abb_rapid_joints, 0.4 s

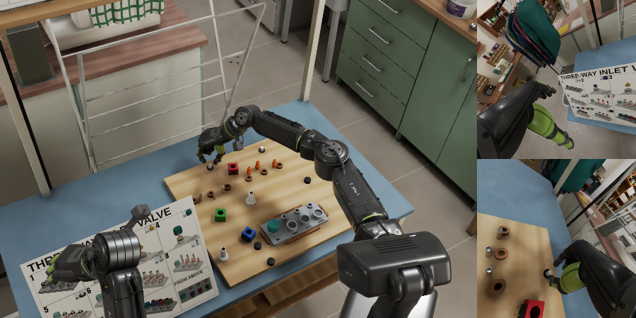R joints 92 52 -101 40 123 -52 -42, 637 -487 52, 4 1 -100, 94 34 4, 10, tips 15 29 124, 15 65 125, 7 43 74, -10 40 66, -21 39 59. L joints 117 29 -74 72 78 -97 41, 567 163 371, 0 0 -100, -100 0 0, 96, tips 15 12 123, 21 -106 124, 4 -106 125, -13 -107 122, -28 -104 102. Torso joints 390. Base. Camera 112 527 1287, 26 -63 -73, -91 -42 3
T_ROB_R: MoveAbsJ [91.6,51.6,-101.0,39.6,123.4,-52.3,-42.2], vmax, fine, tool0;
T_ROB_R: g_MoveTo 10.4;
T_ROB_R: Set_thumb [15.1,28.7,124.2];
T_ROB_R: Set_index [15.2,65.0,125.1];
T_ROB_R: Set_middle [6.5,43.3,74.5];
T_ROB_R: Set_ring [-9.9,40.2,66.4];
T_ROB_R: Set_little [-21.0,39.3,59.4];
T_ROB_L: MoveAbsJ [116.7,29.2,-74.3,72.4,78.1,-97.3,41.3], vmax, fine, tool0;
T_ROB_L: g_MoveTo 96.0;
T_ROB_L: Set_thumb [15.0,12.0,123.1];
T_ROB_L: Set_index [21.1,-105.6,124.2];
T_ROB_L: Set_middle [4.0,-106.2,125.3];
T_ROB_L: Set_ring [-12.6,-106.9,121.5];
T_ROB_L: Set_little [-28.1,-104.4,102.2];
Set_torso [390.2];
Set_base [0.0,0.0,0.0];

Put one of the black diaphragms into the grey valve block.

T_ROB_R: MoveAbsJ [89.7,51.3,-100.3,39.3,123.7,-51.2,-43.0], vmax, fine, tool0;
T_ROB_R: g_MoveTo 2.9;
T_ROB_R: Set_thumb [15.2,34.4,124.2];
T_ROB_R: Set_index [15.8,59.4,125.2];
T_ROB_R: Set_middle [5.7,43.2,74.0];
T_ROB_R: Set_ring [-10.2,40.3,65.7];
T_ROB_R: Set_little [-21.5,39.3,58.6];
Set_base [0.0,-0.2,0.0];
